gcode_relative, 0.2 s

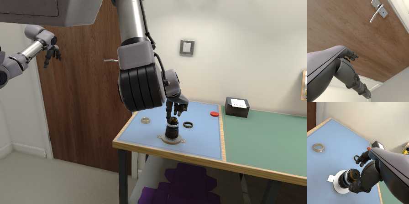R 253 -369 117, 1 0 -100, 96 -29 1, 65, tips 14 7 124, 24 87 125, 5 87 126, -12 42 60, -27 39 53. L 419 353 252, 17 30 -94, -98 -2 -18, 96, tips 15 12 123, 26 -105 124, 5 -106 125, -16 -106 122, -40 -102 103. Base. Camera -575 -470 544, 89 21 -40, 25 -97 5

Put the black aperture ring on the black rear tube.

T1 G91 G1 X25.2 Y-10.7 Z15.9 A0.0 B0.0 C-0.4 S78.8
T1 M100 (thumb) 0.1 -2.0 0.0
T1 M100 (index) 0.3 2.8 0.0
T1 M100 (middle) 0.0 2.5 0.0
T1 M100 (ring) 0.1 -0.9 3.3
T1 M100 (little) 0.2 -0.8 3.0
